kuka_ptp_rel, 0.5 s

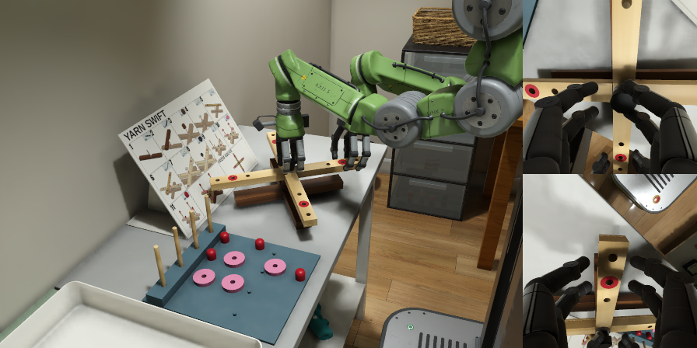R joints -22 -36 47 100 47 -124 -62, 366 -66 95, 15 12 -98, -63 77 0, 50, tips 19 -32 147, 18 33 147, -18 33 147, -18 -33 146. L joints -21 -6 59 53 50 -135 -168, 492 38 118, -1 1 -100, 50 -87 -1, 30, tips 22 23 147, 18 -23 146, -18 -23 146, -18 27 147. Torso joints 755. Base. Camera 143 1050 703, 34 -80 -49, -93 -36 -5

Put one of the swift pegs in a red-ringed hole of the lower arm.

R: PTP_REL {A1 0.28, A2 -0.13, A3 0.44, A4 0.00, A5 0.41, A6 -0.55, A7 0.10}
L: PTP_REL {A1 -0.03, A2 0.00, A3 0.89, A4 -0.48, A5 0.57, A6 -0.81, A7 0.59}
L: GRIP(31.2)
SET_torso({t1 28.4})
